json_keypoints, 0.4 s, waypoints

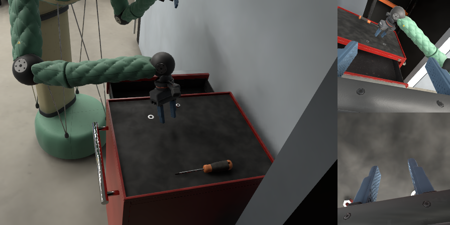R 897 -372 996, 32 -11 -94, -33 -94 0, 46. L 578 89 1214, 53 -84 -7, -81 -53 26, 110. Camera 1215 -1139 1768, -28 69 -67, 86 49 14
{"right": {"points": [858.6, -358.2, 1109.2, 907.8, -340.7, 996.3, 886.0, -402.5, 996.2]}, "left": {"points": [514.5, 190.1, 1222.9, 525.7, 54.3, 1230.9, 630.8, 123.3, 1197.5]}}

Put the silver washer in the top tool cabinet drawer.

{"right": {"points": [795.7, -360.8, 1103.9, 843.0, -342.9, 990.3, 821.2, -404.8, 990.4]}, "left": {"points": [514.2, 190.3, 1222.7, 525.5, 54.6, 1230.8, 630.5, 123.5, 1197.5]}}
